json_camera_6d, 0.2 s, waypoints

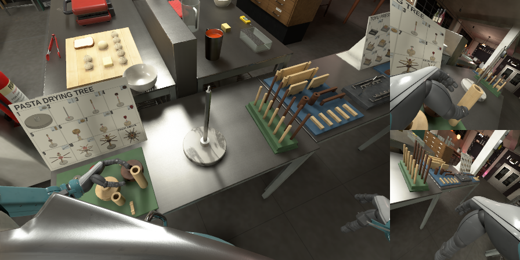R 447 234 538, -12 48 87, 71 -57 41, 96, tips 15 -12 123, 21 106 124, 4 106 125. L -257 159 686, 95 17 25, 1 81 -58, 52, tips 15 -14 125, 21 -80 125, 4 -80 126. Base. Camera 768, 0 -59 -81
{"right": {"position": [0.447, 0.234, 0.538], "rotation": [-0.694, -0.668, 0.269, 0.710, -0.571, 0.413], "gripper": 0.096, "thumb": [0.015, -0.012, 0.123], "index": [0.021, 0.106, 0.124], "middle": [0.004, 0.106, 0.125]}, "left": {"position": [-0.257, 0.159, 0.686], "rotation": [0.307, -0.557, -0.772, 0.006, 0.812, -0.583], "gripper": 0.052, "thumb": [0.015, -0.014, 0.125], "index": [0.021, -0.080, 0.125], "middle": [0.004, -0.080, 0.126]}, "base": [0.000, 0.000, 0.000]}

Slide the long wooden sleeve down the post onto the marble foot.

{"right": {"position": [0.448, 0.234, 0.538], "rotation": [-0.695, -0.666, 0.270, 0.709, -0.573, 0.410], "gripper": 0.096, "thumb": [0.015, -0.012, 0.123], "index": [0.021, 0.106, 0.124], "middle": [0.004, 0.106, 0.125]}, "left": {"position": [-0.244, 0.161, 0.690], "rotation": [0.305, -0.558, -0.772, 0.002, 0.811, -0.585], "gripper": 0.052, "thumb": [0.015, -0.013, 0.124], "index": [0.021, -0.081, 0.125], "middle": [0.004, -0.080, 0.126]}, "base": [0.000, 0.000, 0.000]}
